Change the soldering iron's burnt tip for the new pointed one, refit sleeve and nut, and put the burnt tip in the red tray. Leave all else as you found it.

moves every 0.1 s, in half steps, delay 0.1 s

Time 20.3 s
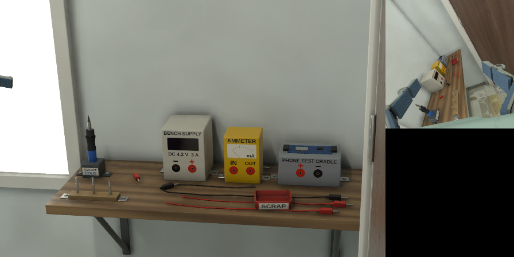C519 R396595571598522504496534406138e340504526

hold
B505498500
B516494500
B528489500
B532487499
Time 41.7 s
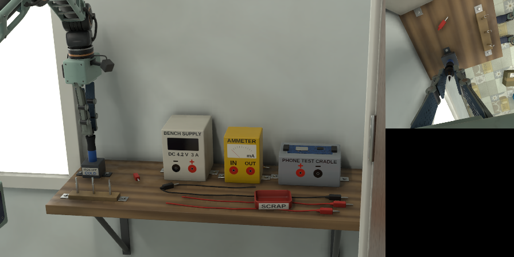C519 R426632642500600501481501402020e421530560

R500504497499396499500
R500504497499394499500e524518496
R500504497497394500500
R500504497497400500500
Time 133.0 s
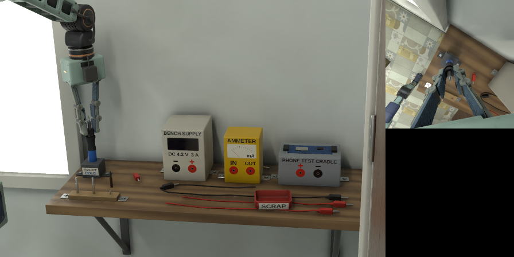C519 R426633642500600500584500554020e391530568

R500496500500498500510
R500496500500488500500
R500496500499454499500
R499502499499416499500
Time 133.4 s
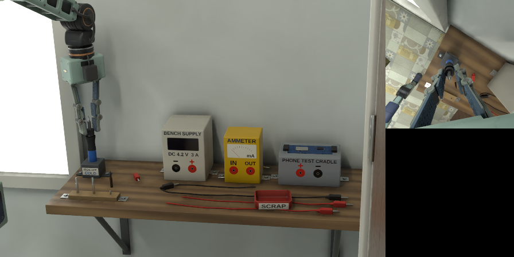C519 R426632642500600500582500557029e391530568

R501502499499398499500
R501502499499394499500
R500502500500398500500
R499500499499396501500
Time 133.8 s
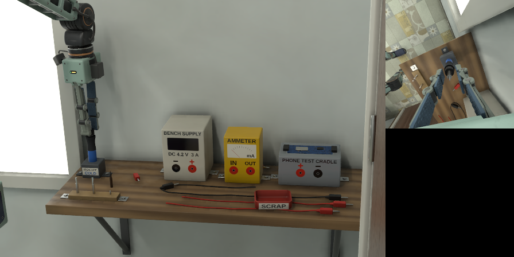C519 R426632642500600500526500597030e395529567

R501500499497396500500
R500500500499398499500
R499502501499396499500
R500500500499396499500
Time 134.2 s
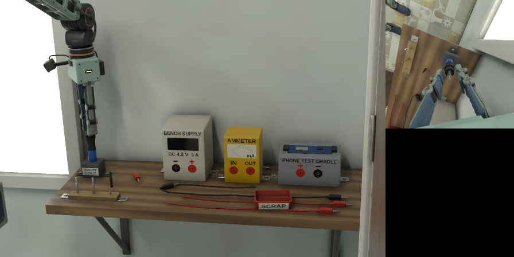C519 R426632642500600500450500586030e401528566

R501500499499396499500
R500500500500396500500
R500500500499394501500
R500500500499394499500
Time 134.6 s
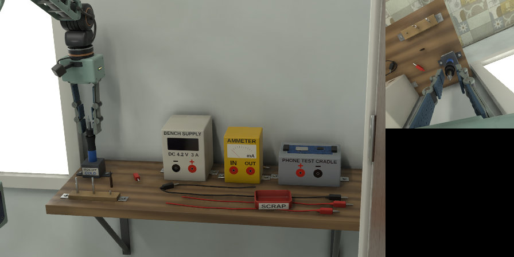C519 R426632642500600500403500525030e406527564

R500500500499394499500
R499500499499396499500
R501502499499396499500
R500502500500394500500
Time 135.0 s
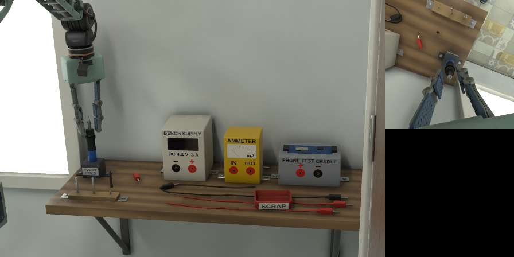C519 R426632642500600500414500449030e411527563

R500500500499396501500
R500500500499396499500
R500502500499396499500
R499500499499396499500
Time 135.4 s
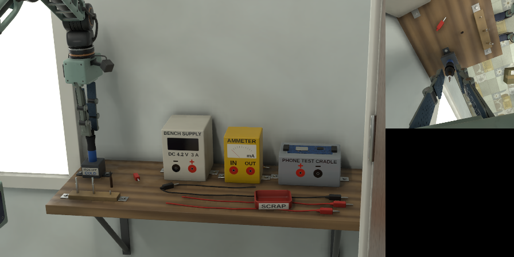C519 R426632642500600500477500403030e416529561

R500500500500396500500
R500500500500396500500
R500502500499398499500
R500502500499404499500
